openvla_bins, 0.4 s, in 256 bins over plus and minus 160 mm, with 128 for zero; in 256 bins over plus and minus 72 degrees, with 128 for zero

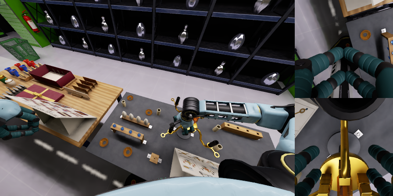R 208 170 597, 11 59 80, -42 -70 57, 63, tips 18 -39 131, 19 40 131, -19 40 131, -19 -41 131. L -415 106 350, 0 64 77, 62 -60 50, 0, tips 19 6 130, 19 -7 131, -19 -4 130, -19 9 131. Base. Head -10 50. Camera 737, 0 -64 -77

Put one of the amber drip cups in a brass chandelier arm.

114 100 85 128 128 128 146 129 128 128 128 128 128 128 128 128 128 128 128 128 128 128 128 128 128 0 128 128 128 128 128 128 128 128 128 128 128 128 128 128 128 128 128
